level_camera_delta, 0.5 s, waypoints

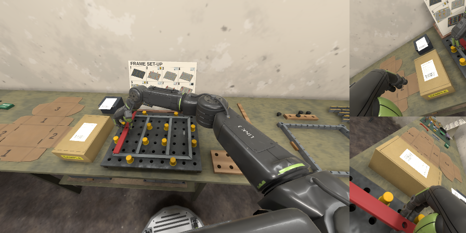R -251 470 391, 0 100 -4, -100 0 5, 19, tips 15 29 124, 25 63 126, 6 63 126, -10 43 56, -22 42 51. L -470 212 120, 0 100 0, 18 0 -98, 96, tips 15 12 123, 21 -106 124, 4 -106 125, -13 -107 122, -28 -104 102. Base. Head -10 45. Camera 1390, 0 71 71, 100 0 0

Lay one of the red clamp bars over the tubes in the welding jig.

R502517502500500502485t502523492i498487495m500489495r500499500l501500500 L501500500 B500500500 E500500
